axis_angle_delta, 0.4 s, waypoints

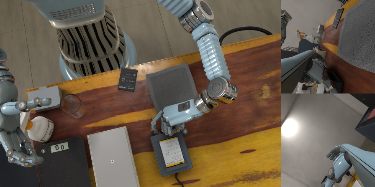R 540 -99 364, 35 93 12, 94 -35 -4, 108, tips 16 23 126, 25 155 127, 7 155 127, -11 156 122, -28 156 103. L 578 233 34, 58 -3 -81, 21 97 11, 48, tips 15 -38 128, 16 -137 128, 8 -67 69, -9 -62 60, -21 -61 53. Camera 668 110 979, -25 6 -97, 23 97 0

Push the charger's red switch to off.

right position: 0.0 -0.1 0.0
left position: 0.0 -0.2 -0.2; rotation: -0.95 0.20 0.25 0.3; gripper: 3.4; thumb: 0.0 0.1 0.1; index: 0.0 -0.1 0.0; middle: 0.0 0.0 0.0; ring: 0.0 -0.1 0.0; little: 0.0 0.0 0.0
